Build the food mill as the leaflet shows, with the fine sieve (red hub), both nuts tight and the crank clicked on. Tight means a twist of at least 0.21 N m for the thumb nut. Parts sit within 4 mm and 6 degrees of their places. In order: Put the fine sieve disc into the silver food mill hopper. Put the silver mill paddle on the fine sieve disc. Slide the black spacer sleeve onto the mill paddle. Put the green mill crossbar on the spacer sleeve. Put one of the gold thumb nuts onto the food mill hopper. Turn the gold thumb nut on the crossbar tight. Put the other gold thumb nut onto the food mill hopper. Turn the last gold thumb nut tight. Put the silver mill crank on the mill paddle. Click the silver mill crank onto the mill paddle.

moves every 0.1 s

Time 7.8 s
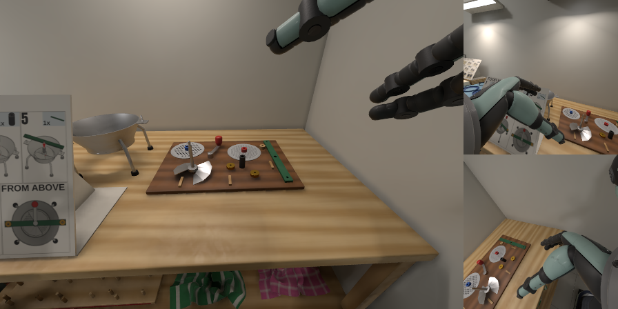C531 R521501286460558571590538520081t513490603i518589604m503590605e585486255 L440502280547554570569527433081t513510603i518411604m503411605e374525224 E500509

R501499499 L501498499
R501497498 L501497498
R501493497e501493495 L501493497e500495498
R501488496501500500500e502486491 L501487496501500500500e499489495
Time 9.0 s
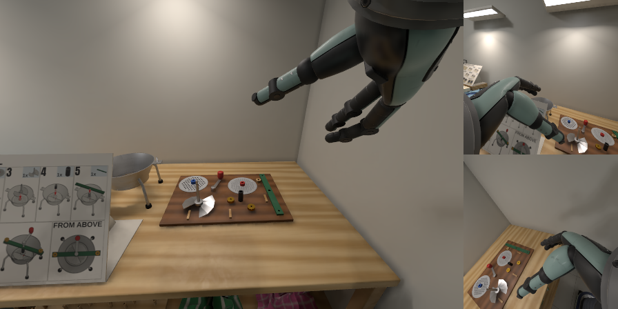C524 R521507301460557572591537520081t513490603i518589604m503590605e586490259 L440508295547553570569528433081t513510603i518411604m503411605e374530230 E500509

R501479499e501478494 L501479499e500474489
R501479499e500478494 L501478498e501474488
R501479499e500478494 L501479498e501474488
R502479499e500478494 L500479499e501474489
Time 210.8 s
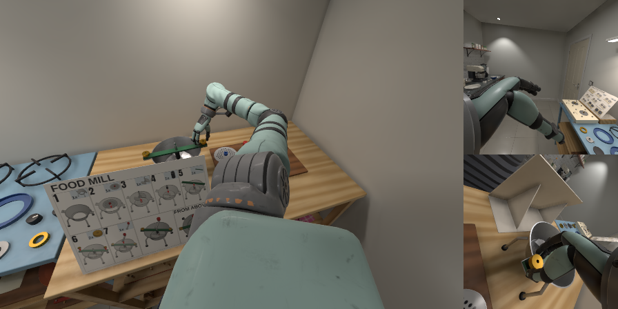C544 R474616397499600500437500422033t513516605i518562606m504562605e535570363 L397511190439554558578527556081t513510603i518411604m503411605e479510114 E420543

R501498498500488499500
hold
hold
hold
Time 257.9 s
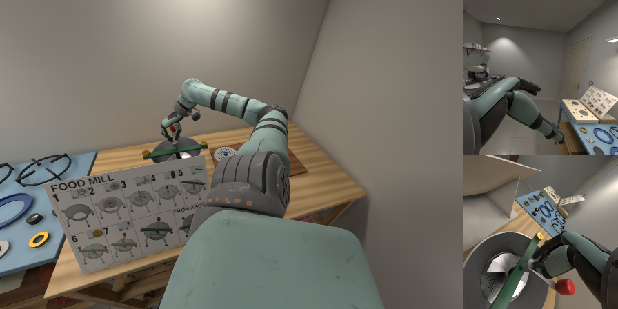C544 R448604386500600500403500476014t512527603i519553606m502553606e535567364 L397511190439554558578527556081t513510603i518411604m503411605e479510115 E420543

Ri500510500m501510500
Ri499504499
Rt500499500
Rt501500500i499500499
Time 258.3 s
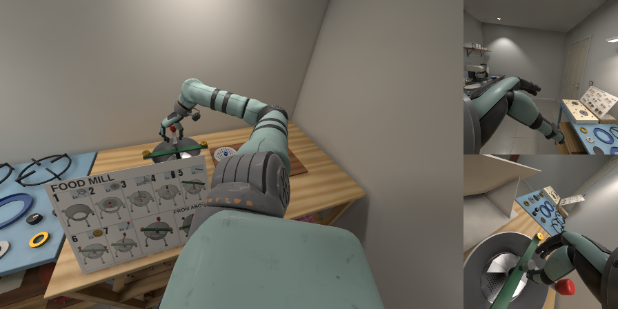C544 R448604386500600500403500476035t512516604i519563606m503563606e535567364 L397511190439554558578527556081t513510603i518411604m503411605e479510115 E420543

hold
R500501499500498500500m500499500
R500504500499495500500
R500508500499494500500
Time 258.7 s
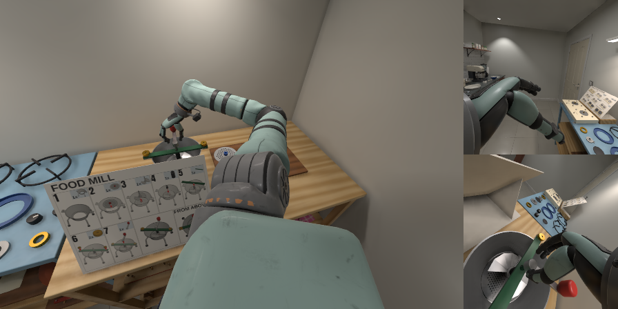C544 R447606386500600499404499471034t513516604i518562605m503562606e534568364 L397511190439554558578527556081t513510603i518411604m503411605e479510115 E420543

R500512499
R500509499
hold
R501499499
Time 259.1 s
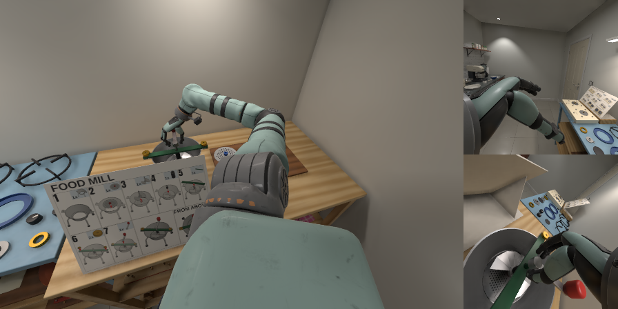C544 R448609386500600499405499469034t513516604i518563605m503562606e534570364 L397511190439554558578527556081t513510603i518411604m503411605e479510115 E420543

hold
hold
Rt500504500i500495500m500494499
hold
Rt500504500i500495500m500495500
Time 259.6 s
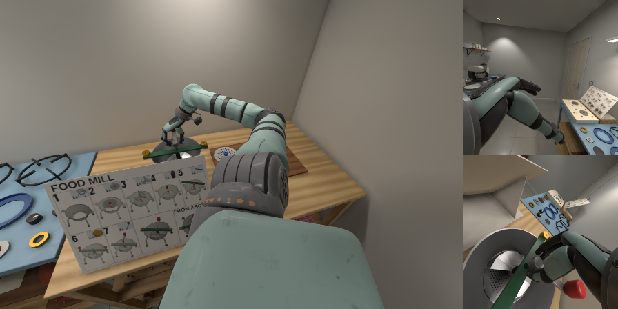C544 R448609386500600499405499469027t513518604i518559605m503558605e534570364 L397511190439554558578527556081t513510603i518411604m503411605e479510115 E420543

Rt500504500i500495500m500496500
Ri500495500m500496500
Rt500503500i500495500m500495500
Rt500504500i500495500m500495500
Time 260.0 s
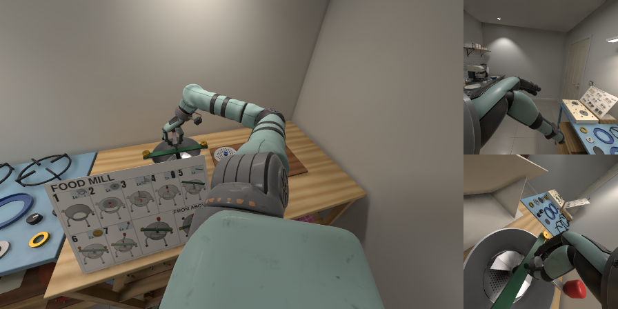C544 R448609386500600499405499470019t513522604i518554605m503553605e534570364 L397511190439554558578527556081t513510603i518411604m503411605e479510115 E420543

Ri500499500m500501500
Rt500499500i500499500m500499500
Rt500505499i499496499m500497499
Rt500510497i499492497m500494498
Rt500506498i499494498m500496498
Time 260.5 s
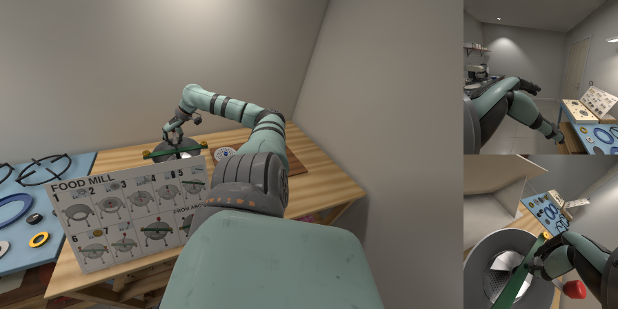C544 R448609386500600499405499470015t513524604i518552605m503552606e534570364 L397511190439554558578527556081t513510603i518411604m503411605e479510115 E420543

R500499499500502500500t500507498i500494498
R500498497501505500500t501509498i500494498m501496499
R501497497502505500500t501510498i500494498
R501496497501503500500t501511497
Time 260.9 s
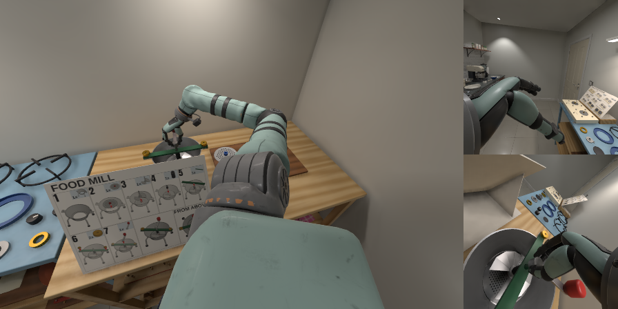C544 R448609385500600500403500475015t513524604i518551605m504552606e535570364 L397511190439554558578527556081t513510603i518411604m503411605e479510115 E420543

R500496498i499493498m500495498
Rt501512497i499492498
Rt501513496i499491497m500494497
Rt501515495i500490496m500493497
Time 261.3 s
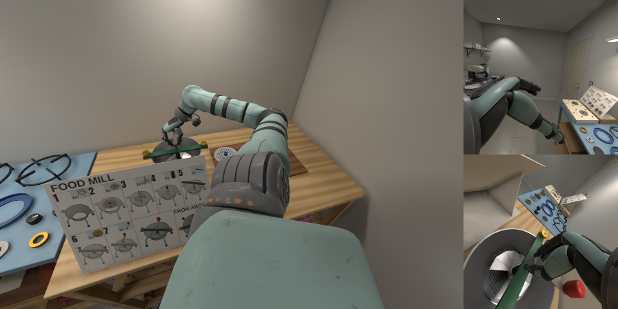C544 R447609385500600500403500476014t513525604i517551605m503552605e535569363 L397511190439554558578527556081t513510603i518411604m503411605e479510115 E420543

hold
Rt501508498i500495499m500497499
R500498499t500499500i499501500m500501500
R501499498i499501500
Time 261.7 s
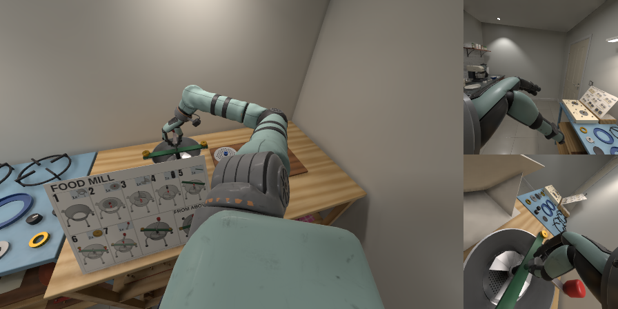C544 R447609385500600500403500476015t513524604i518551605m503552606e535570363 L397511190439554558578527556081t513510603i518411604m503411605e479510115 E420543

R501499498t500499500i499502500m500502500
Rt500498500i500502500m500502500
R500498499t500497500i500503500m500503500
R500494499t500492500i500510500m500509500
